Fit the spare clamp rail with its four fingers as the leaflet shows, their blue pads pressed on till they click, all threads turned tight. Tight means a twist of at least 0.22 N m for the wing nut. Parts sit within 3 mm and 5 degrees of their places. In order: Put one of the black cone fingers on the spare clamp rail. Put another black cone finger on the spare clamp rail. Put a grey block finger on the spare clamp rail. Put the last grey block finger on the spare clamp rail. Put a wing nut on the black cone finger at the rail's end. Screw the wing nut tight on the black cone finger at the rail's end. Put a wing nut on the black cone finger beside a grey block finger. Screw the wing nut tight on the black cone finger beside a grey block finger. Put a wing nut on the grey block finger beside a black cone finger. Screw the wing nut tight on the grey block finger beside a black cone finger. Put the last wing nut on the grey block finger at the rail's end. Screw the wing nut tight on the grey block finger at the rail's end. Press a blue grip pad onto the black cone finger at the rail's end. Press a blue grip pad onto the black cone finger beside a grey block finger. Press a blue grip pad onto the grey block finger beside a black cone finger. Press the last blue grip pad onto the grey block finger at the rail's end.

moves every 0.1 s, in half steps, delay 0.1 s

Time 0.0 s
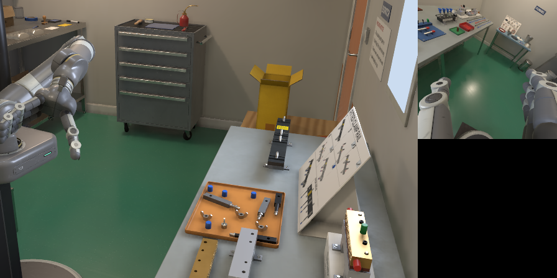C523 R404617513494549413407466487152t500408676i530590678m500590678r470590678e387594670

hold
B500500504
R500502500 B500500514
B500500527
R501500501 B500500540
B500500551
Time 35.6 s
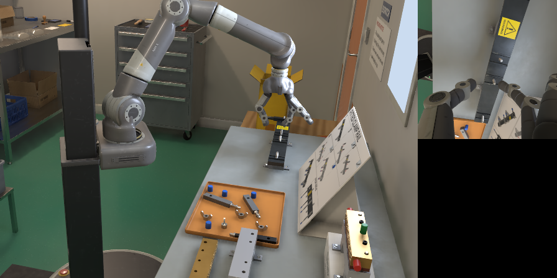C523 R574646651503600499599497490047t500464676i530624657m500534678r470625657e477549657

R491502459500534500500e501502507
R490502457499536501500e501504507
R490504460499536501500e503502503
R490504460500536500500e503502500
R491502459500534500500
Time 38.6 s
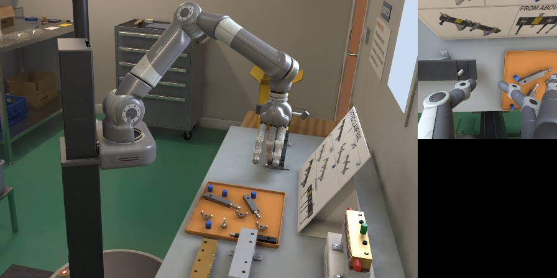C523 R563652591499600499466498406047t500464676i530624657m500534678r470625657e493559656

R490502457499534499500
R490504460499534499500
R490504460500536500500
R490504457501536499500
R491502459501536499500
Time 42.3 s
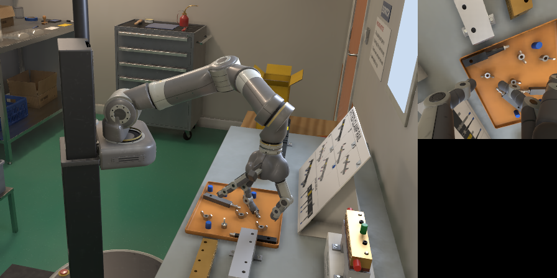C523 R551664523500600500419500559047t500464676i530624657m500534678r470625657e524595618

R497534500e510522502
R497534500501498499500e508522503
R497530500
R499526499
R499520499
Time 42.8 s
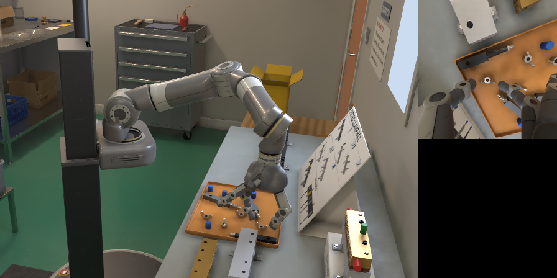C523 R551673523500600501419500558047t500464676i530624657m500534678r470625657e526600618

R499512501
R499506501
hold
hold
hold
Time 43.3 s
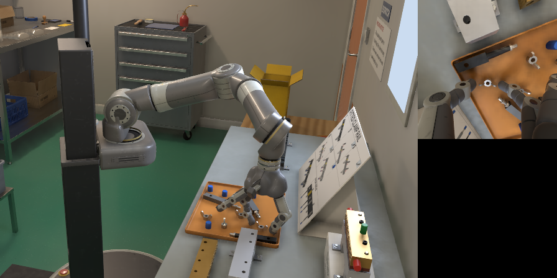C523 R551675523500600501419500558047t500464676i530624657m500534678r470625657e526601618

Rt500505500m500495500
hold
Rt500505500m500495500
Rt500505500m500495500
Rt500505500m500495500
Rt500504499m500492498r500499501
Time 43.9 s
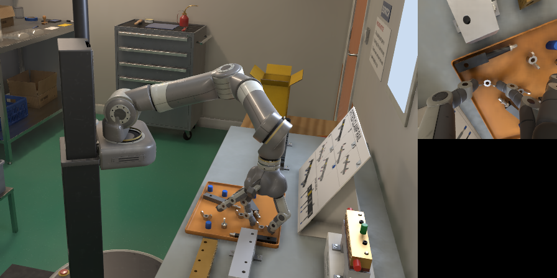C523 R551675523500600501419500558036t500469676i530624657m500529679r470625657e526600618

Rt500513496i500497503m500478492r500495504
Rt500523491i500493506m500465484r500493506
Rt500525490i500491508m500462483r500492506
Rt500526490i500492506m500462483r500492506
Ri500491506r500492506
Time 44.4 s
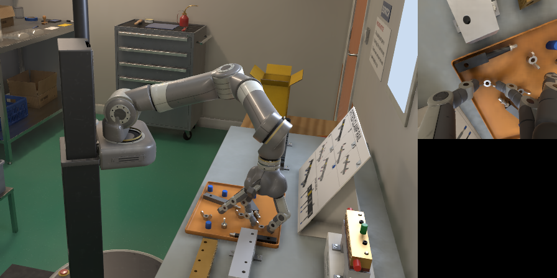C523 R551675523500600501419500558032t500471675i530615665m500527678r470616664e526601618

Ri500494504r500492505
Rr500492505
R497488500i500502499r500492505
R497470500r500492505
R496458501500502500500r500492505
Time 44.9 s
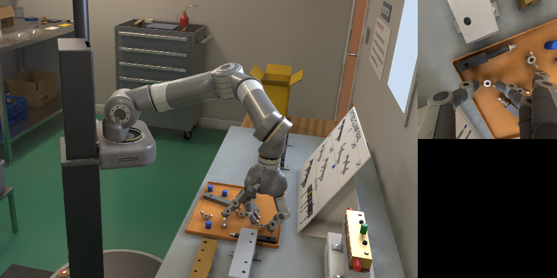C523 R551672523500600501419500559032t500471675i530606672m500527678r470604672e526599618

R490460504500506500500
R478466512500514500500
R461474523500522500500
R448482532500530500500
R441488536500534500500
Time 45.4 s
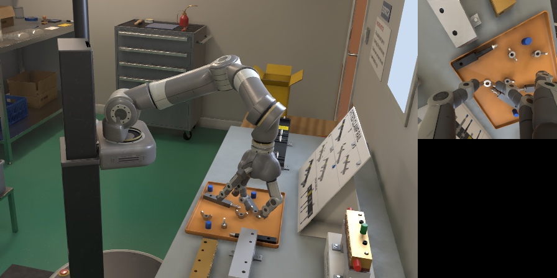C523 R543664527501600500430500571032t500471675i530607671m500527678r470598675e524594625

R438494536501534501500
R435498536501534501500
R435504539501534501500
R437508538501534501500e506516538
R441512533501532501500
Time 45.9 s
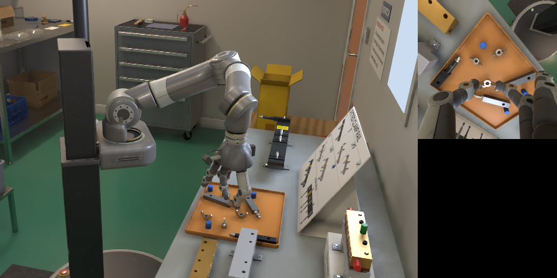C523 R526664538501600500457501590032t500471675i530607671m500527678r470598675e524594637

R451518530501528501500
R464526520501520501500
R480536511501510501500
R490540504501504501500
R497534500
